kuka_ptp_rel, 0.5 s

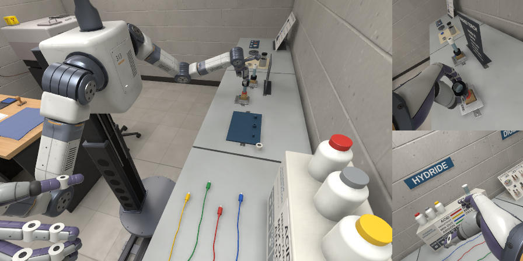R joints -20 28 96 129 91 -81 47, 262 -539 1272, 82 45 -35, 54 -82 21, 96, tips 15 -12 123, 21 106 124, 4 106 125, -13 107 122, -28 104 102. L joints 36 28 -16 83 -3 -98 84, 637 426 983, 21 -3 -98, -20 -98 -1, 36, tips 15 -20 125, 24 -71 126, 6 -71 125, -10 -43 56, -22 -42 51. Torso joints 798. Base. Camera 464 -655 1513, -11 75 -65, 99 9 -6

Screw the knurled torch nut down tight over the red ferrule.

L: PTP_REL {A1 -2.37, A2 -1.03, A3 -0.21, A4 -2.96, A5 -1.21, A6 4.58, A7 1.84}
L: GRIP(20.3)
